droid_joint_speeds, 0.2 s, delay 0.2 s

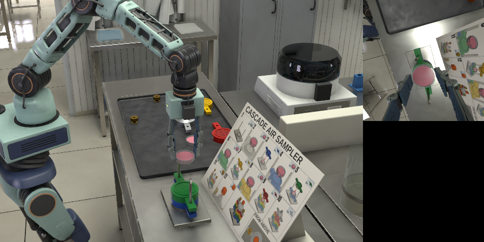R joints 48 38 -26 79 17 68 36, 281 -508 184, 0 2 -100, 93 -37 0, 56. Torso joints 413. Base. Camera -413 -1474 910, 51 72 -47, 81 -58 -1

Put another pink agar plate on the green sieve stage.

[0.04, 0.18, 0.05, 0.09, 0.07, -0.26, -0.06, 0.62, 0.000, 0.000, 0.000, 0.00]
